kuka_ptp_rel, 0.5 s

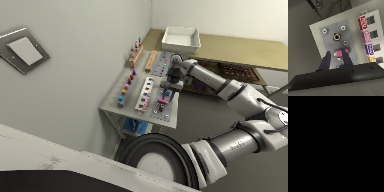R joints 63 96 -86 118 -69 99 -118, 607 -22 77, -27 3 -96, 10 99 0, 34. Torso joints 540. Camera 242 20 544, 59 16 -79, 27 -96 0

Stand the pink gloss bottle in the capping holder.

PTP_REL {A1 5.22, A2 -4.43, A3 -2.69, A4 -5.52, A5 11.01, A6 -6.23, A7 23.11}
